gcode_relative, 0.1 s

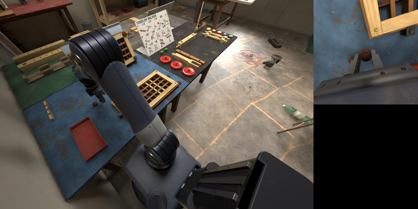R 548 28 84, -1 0 -100, -100 -3 1, 33. Base. Head -46 56. Camera -9 102 664, 39 -41 -83, -72 -69 0

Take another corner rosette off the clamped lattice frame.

G91 G1 X1.1 Y1.4 Z-15.9 A0.0 B0.0 C0.0 S19.7
